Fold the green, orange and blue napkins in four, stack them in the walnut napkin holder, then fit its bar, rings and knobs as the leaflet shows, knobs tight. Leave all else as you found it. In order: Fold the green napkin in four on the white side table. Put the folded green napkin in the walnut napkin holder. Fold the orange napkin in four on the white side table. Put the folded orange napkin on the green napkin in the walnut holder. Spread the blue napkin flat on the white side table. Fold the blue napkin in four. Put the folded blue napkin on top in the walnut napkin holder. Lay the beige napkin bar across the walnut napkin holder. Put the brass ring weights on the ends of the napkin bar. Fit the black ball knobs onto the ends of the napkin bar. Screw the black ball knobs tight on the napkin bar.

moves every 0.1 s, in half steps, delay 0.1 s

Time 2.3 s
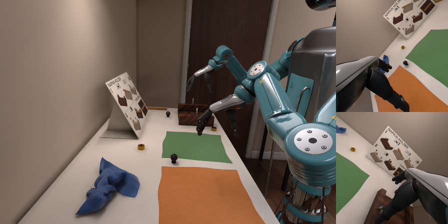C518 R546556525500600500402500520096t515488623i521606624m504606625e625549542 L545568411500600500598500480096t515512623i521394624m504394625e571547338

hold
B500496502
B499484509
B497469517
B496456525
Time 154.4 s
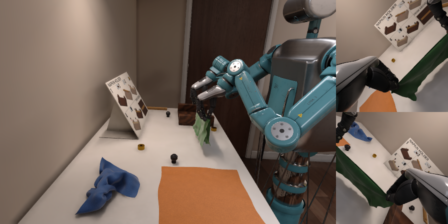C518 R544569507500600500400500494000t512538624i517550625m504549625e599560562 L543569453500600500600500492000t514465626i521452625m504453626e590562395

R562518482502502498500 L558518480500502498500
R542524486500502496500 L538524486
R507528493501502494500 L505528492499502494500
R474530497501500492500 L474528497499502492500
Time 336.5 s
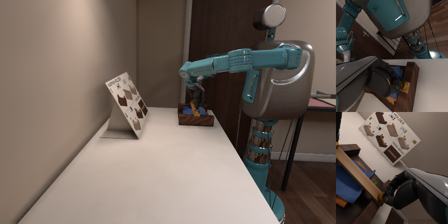C518 R548579596500600500400500501019t516529624i524562625m508564625e589525670 L547579537499600500428500430018t515471624i525437625m506437625e575513472

R498502502502606500500e455512409 L500502502500606498500e470494600
R498502502502588500500e459486422 L500502502498588500500
R500502502502566502500e471478445 L502502502498566500500
R500502502502538502500t504531487i497488496 L502502502498538500500
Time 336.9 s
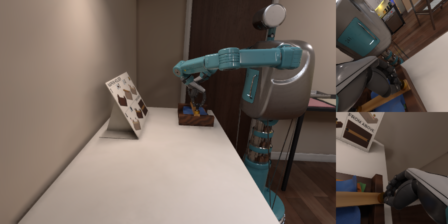C518 R548579596500600500426500568018t514529624i525562625m507564625e579526651 L547579537500600500400500496018t515471624i525437625m506437625e569513493

hold
hold
Rt504526491i497490497m498486494 Lt501475491i497512496m500512495
Rt501510498i499496499m499494498 Lt500490498i499505499m500505499
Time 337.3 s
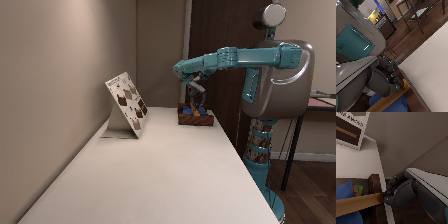C518 R548579596500600500431500572018t514529624i525562625m507564625e578526649 L547579537500600500400500502018t515471624i525437625m506437625e569513495

Rt500499500i501500500m501500500 Lt500501500i500499500m500499500
Rt500499500i501501500m501501500 Lt500501500
Rt500499500i500502500m501502500 Lt500501500i500498500m500498500
R500502502t500499500i500503500m500503500 Lt500501500i500498500m500498500
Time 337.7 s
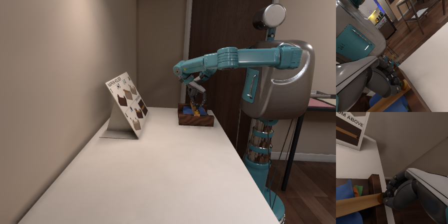C518 R548579596499600500431499572022t515527624i526563625m507565626e578526649 L547579537500600500400500502023t515473624i525436625m506436625e569513495

Rt500496500i500506500m500506500 Lt500504500i500495500m500494500
Rt500495500i499506500 Lt500505500i500494500m500494500
Rm499503500 Li499496500
Rt500499500 Lt500501500
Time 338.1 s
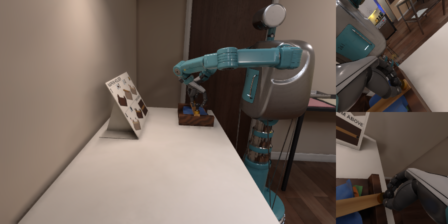C518 R548579596500600500431499572032t515523624i525569625m507571626e578526649 L547579538500600500400500502032t515477624i525430625m506430625e569513495

R500500500500498500500i499501500 L500500500500498500500
R500500500500482500500e497472512 L500500500500480500500
R500500500500458500500e501456530 L500500500500458500500
R498500500500430498500 L498500500502430500500
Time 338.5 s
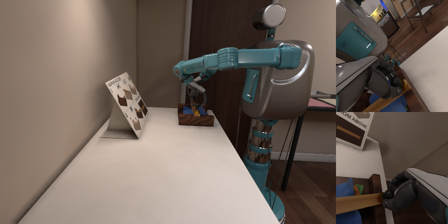C518 R548579596499600500424499565033t515522624i524571625m506571626e578524650 L547579538500600499400500492033t515478624i524430625m506429626e569513494

R500500500500408498500 L500500500502408500500e520496422
R500500500498396500500 L500500498500396500500
R502498500498392500500 L500498498500394500500
R500498500500392500500 L500500500502392500500e541484410
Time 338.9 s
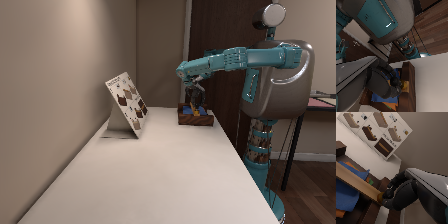C518 R548579596500600500400500503033t515522624i524571625m506571626e584517664 L547579537500600499427499432033t515478624i524430625m506429626e573512479

R500500500500394498500 L500500500502394500500
R500500502498406498500 L500498500502406500500
R498500502496418500500 L500500500502418500500e530462457
R498500502498428500500 L500500500500426500500
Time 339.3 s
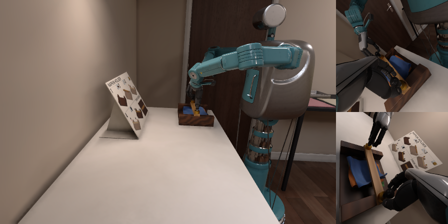C518 R548579596500600501428501430033t515522624i524571625m506571626e593510677 L547579537500600499498499400033t515478624i524430625m506429626e582506460

R498498500498440500500 L500500500500438500500
R498498500498448500500 L500500500502448500500
R498500500500452500500 L500500500500454500500
R498500500500454500500e489502489 L502500500500456500500e499472506
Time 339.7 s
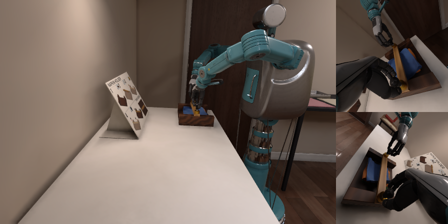C518 R548579596500600501462500408033t515522624i524571625m506571626e592507676 L546579537500600499538499408033t515478624i524430625m506429626e584494461

R500502500500448500500e493500493 L504500502500450498500e508524483
R500500500500438500500 L502500500500438500500e511562471
R500498496500430498500 L496498498500428502500
R500500498500420498500 L496498500500418502500
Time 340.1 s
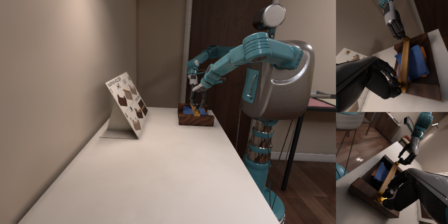C518 R548579596500600500498500400033t515522624i524571625m506571626e590509673 L547579537501600499568499427033t515478624i524430625m506429626e585500458

R500502500500406500500 L496500502500404502500e473534533
R500502500500396500500 L498500500500396502500
R500500500500392500500 L498500500500394502500e455526570
R500500500500394500500 L500500500500394500500
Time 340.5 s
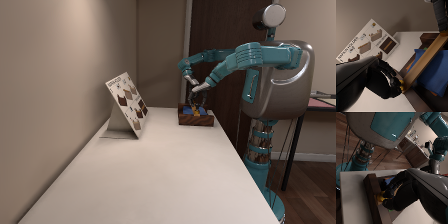C518 R548579596500600500563500422033t515522624i524571625m506571626e582515661 L547579537500600500599500489033t515478624i524430625m506429626e581508463

R500500500502394500500e465498404 L500500502500394500500e459524590
R500502500502404500500 L502502502498404500500
R498500500502426502500 L502502500496426500500e475504568
R500498502504454502500 L502500500498452500500e486488545
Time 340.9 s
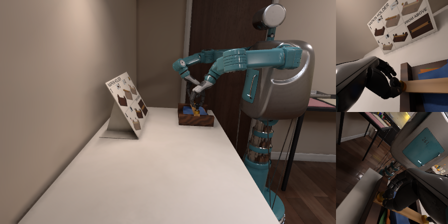C518 R548579596501600499599499483033t515522624i524571625m506571626e574516642 L546579537500600501582500558033t515478624i524430625m506429626e573514479

R502496502504478502500 L502496498
R500496500 L502496498
R500498498500500500500
hold
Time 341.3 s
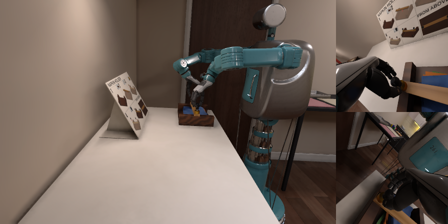C518 R548578596500600500600500498033t515522624i524571625m506571626e573515638 L547578537499600500572500569033t515478624i524430625m506429626e571512485

R500500502
hold
Rt500506500i500495500m500494500 Lt500494500i500505500m500506500
Rt500511500i500490500m500488500 Lt500488500i500510500m500512500
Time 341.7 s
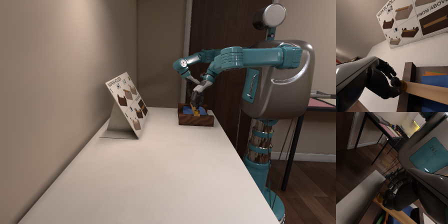C518 R548578596500600500600500498033t515522624i524571625m506571626e573515638 L547578537500600500573500569033t515478624i524430625m506429626e571512485

Rt500506500i500494500m500494499 Lt500495499i500501500m500503499
Rt501508498i499497499m500496498 Lt501485496i499506498m500506497
Rt502520493i499494497m499492495 Lt503474490i498511496m499510494
Rt504531487i498488495m499486493 Lt504468487i498515495m499515493
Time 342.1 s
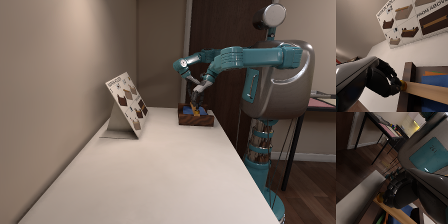C518 R548578596500600500600500498021t515529624i523564625m506565625e573515638 L547578537500600500573500569020t515470624i524435625m506435624e571512485

R500500500500512500500t503524491i499491497m499489495 L498500498500510500500m499514494
R502500500500532500500 L498498498500532500500i498515495m500514494
R502500500500560500500t503526490i498489497m500488495e510500545 L498500498500558500500e512478457
R502500500500586500500t504529488i498487496m500486494 L498500500500584500500t503470487
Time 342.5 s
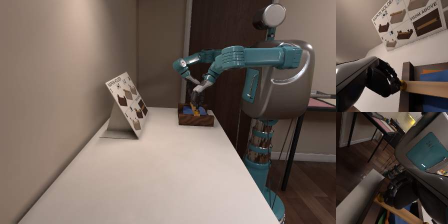C518 R548578596500600500597500475019t515530624i524564624m506564625e574516643 L547578537500600500586500551018t516470624i525436624m506437624e572510480

R502500500500600500500 L498500500500602500500
R500500500500606500500e537496594 L498500500500608500500e545476414
R500500500498608500500 L498500500500608500500
R500500500498608500500e548484587 L500500500502608500500e547472434
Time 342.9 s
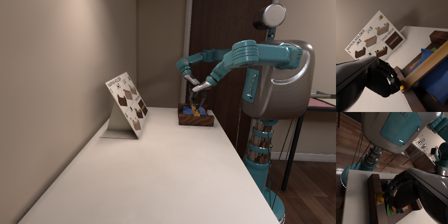C518 R548578596500600501552501415019t515530624i524564624m506564625e582515662 L547578537500600499597499478018t515470624i525436624m506436624e580505463

R500500500498598500500 L500500500502600500500
R500500500498582500500 L500500502502586498500
R498500500500572500500e525462533 L502500502502574498500e503444510
R498500500500564500500 L504500502502564500500
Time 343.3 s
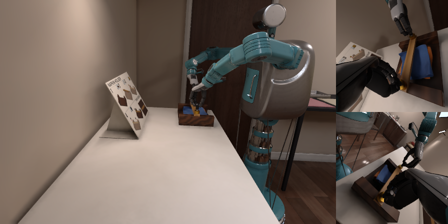C518 R548578596500600501497501400018t515530624i524564625m506564625e589512672 L547578537501600499568499427018t515469624i525436625m506436624e585499458

R498500500500552502500 L500500502500550500500
R498500500498544502500e506464505 L498500502500542500500e495498508
R498500500500540500500e499456494 L500500502500540500500
R498500500500540498500t502526490i498489496m500488495 L500500502500540500500e505564474
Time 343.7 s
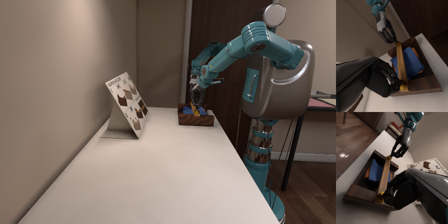C518 R548578596499600500461500408018t515530624i524564625m506564625e591503675 L547578537500600500538500408018t515470624i525436625m506436624e584491462

R500500500500542500500t501523492i498490497m500490496 L500500502500542500500e504570478
R500500500500550500500t502526489i498489496m499489495 L502500502500550500500e497572494
R500500500500558500500t502520493i499492497m499491496 L502500502500560500500
R498500500500564500500t503524491i498490497m499489495 L502498502500566500500
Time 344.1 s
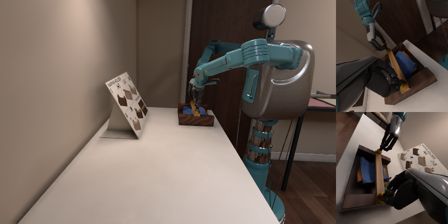C518 R548578596500600501433501426019t514530624i524564624m506564625e591500674 L546578537500600500505500400018t515469624i525436625m506436624e584505458

R498500502500578500500t503527489i498488496m500487494 L502500502500578500500
R498500500500594502500t503529488i498487496m500486494e469532463 L502500500500594500500
R496500500500604502500 L500500500500604500500
R498500502500608502500t504531487i498485495m499484494e449520425 L502500500498608500500e457510592
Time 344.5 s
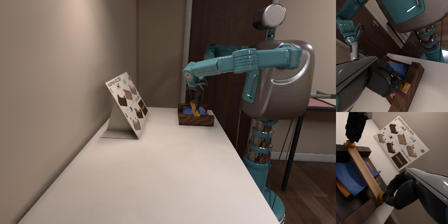C518 R548578596500600500403500478019t514530623i524564624m506564625e588507672 L546578537500600500447500415018t515469624i525436625m506436624e579513466

R498500502500608500500 L502500500498608500500
R498498502502606500500 L502500500498606500500e468492597
R500500502502592500500e467520424 L502498500498592500500
R500500502502570500500e478500442 L502498498498570500500m499513495
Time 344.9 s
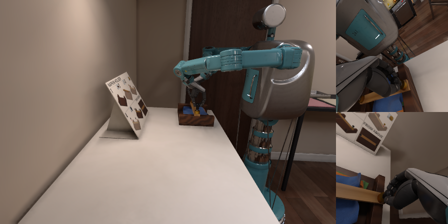C518 R548578596500600500415500552018t514530624i524563624m505564625e579512656 L547578537500600501403500477018t515469624i525436625m506436624e571514486

R502498502502542500500e487490465 L500498498498542500500
Rt503528489i498487496m501487494
Rt503525491i498489497m501488495 L500498498498504502500
Rt503528489i497487496m500487494
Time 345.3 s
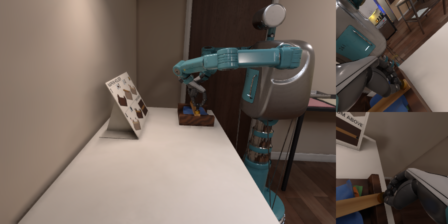C518 R548578596499600500431499572018t515530624i524563625m506564625e575512647 L547578537501600501400501502018t515469624i525436625m505436625e569513494

Rt502527490i497488496m499487495 Lt504473490i497514496m500512495
R500500500t501513496i499494498m499494498 Lt502487496i498506498m500506498
Rt500499500i501500500m501500500 Lt500501500i501500500m500499500
Ri501501500m500501500 Li500499500
Rt500499500i500502500m500502500 Lt500501500i500498500m500498500
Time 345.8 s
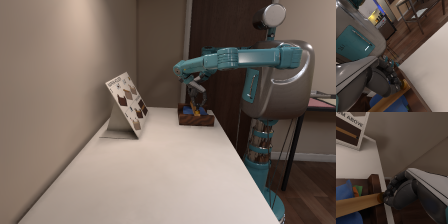C518 R548578596500600501431499572022t515528624i525564625m507565626e575512647 L547578537500600500400500503022t515471624i525435625m505434625e569513494

Rt500499500i500502500m500502500 Lt500501500i500498500m500498500
Rt500497500i500504500m500504500 Lt500503500i500496500m500497500
Rt500494500i500506500m500505500 Lt501506500i500495500m500495500
Rt500495500i499504500 Li499497500m501496500
Rt500498500 Lm501498500
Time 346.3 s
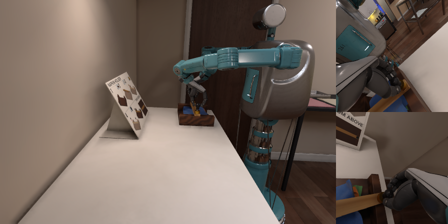C518 R548578596500600501431499572031t515524624i525570625m506570626e575512647 L547578537500600500400500502030t515475624i525430625m505430625e569513494

hold
R500500500500486500500 L500500500500484500500
R500500500500464500500 L500500500500462500500
R500500500498434500500e517476550 L500500500500434500500e509500451
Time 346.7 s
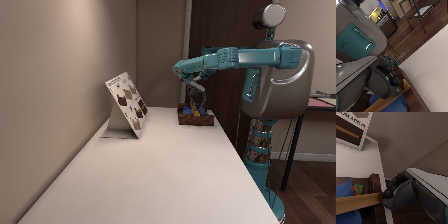C518 R548578596500600501425499567033t515523624i524571625m506571626e576512648 L547578537500600500400500494033t515477624i524430625m506429625e569513493

R500500500498410500500 L500500500500410500500
R500498500500398498500 L500500498500398500500e527494410
R500500500500394498500 L500500498500394500500
R500500500498394500500e551476577 L500500500502394500500
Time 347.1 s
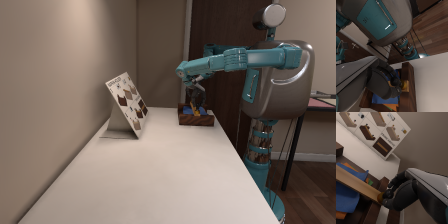C518 R548578596500600501400500507033t515523624i524571625m506571626e581507661 L547578537500600499425499434033t515477624i524430625m506429625e573513479

R502500502498394500500 L500500500502394500500
R500498502498404500500 L500498500502404500500e538472435
R500500500498420500500 L500498500502420500500
R500500498498430498500e498438484 L500500500502432500500e516484477
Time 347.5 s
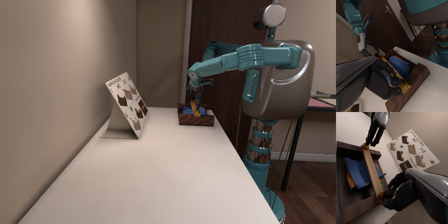C518 R548579596500600501421501439033t515523624i524571625m506571626e590502673 L547578537500600499488499401033t515477624i524430625m506429625e581509462

R500498500498440498500 L500500500502440500500e516456483
R494496501500452502500 L502498498500450502500
R494498501500460502500e498508500 L502498498500458500500
R498500500500462500500 L502502502500462500500e504472500
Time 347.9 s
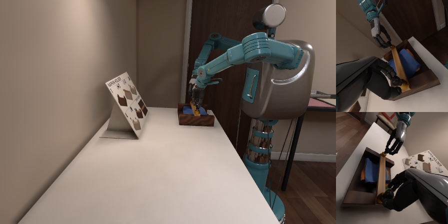C518 R548578596499600501455500411033t515523624i524571625m506571626e589491669 L547578537500600500532500405033t515477624i524430625m506429625e584497459

R502502500500462498500e506566525 L500500502500462500500e502492496
R502500500500458500500 L500500500500460498500e507510489
R500500500500448500500e499570508 L500500498500450498500
R500500500500440500500 L500500500500440500500
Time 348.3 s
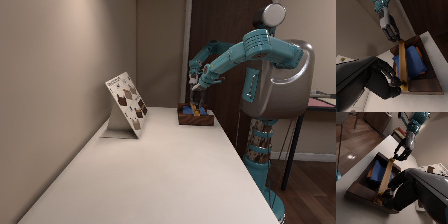C518 R548578596500600501480501402033t515523624i524571625m506571626e590501673 L547578537501600500555499416033t515477624i524430625m506429625e585497458

R500502502500434500500 L498500500500432502500
R500500500500420500500 L498500500500418502500
R500500498500404500500 L498500500500404502500e468530539
R500500498500396500500e452514417 L498498502500396502500
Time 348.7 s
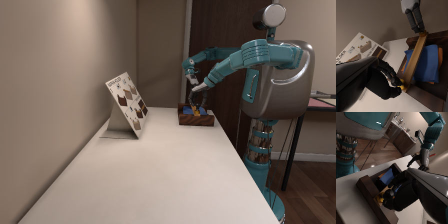C518 R548578597500600500534500406033t515523624i524571625m506571626e586512668 L547579537501600500591499458033t515477624i524430625m506429625e584505458

R498500500500394500500 L498498502500394500500
R500500500502392500500 L500500502500394500500
R500502500502394500500e465492402 L502502500498394500500e459528588
R498500500502412500500 L502502500498410500500
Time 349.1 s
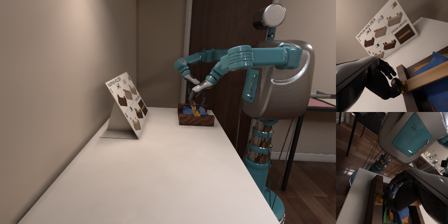C518 R548578596500600499590499457033t515523624i524571625m506571626e577515650 L547578537500600501594499533033t515477624i524430625m506429625e575511472

R498500500504434502500 L502500500498434500500e480498560
R500502502504460502500 L502502500498462500500
hold
hold
